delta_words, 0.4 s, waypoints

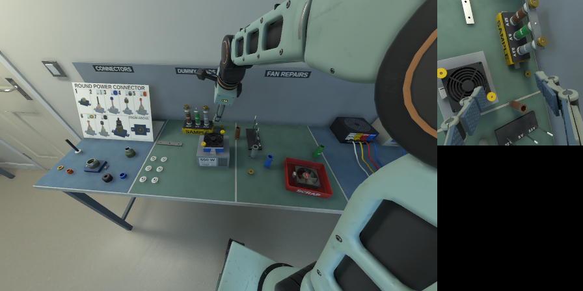R -7 331 525, -19 85 50, 5 -50 87, 80. Camera 590, 0 72 69, 100 0 0

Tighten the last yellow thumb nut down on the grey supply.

R left 2 up 5 away 1 tipaway 2 tipleft 1
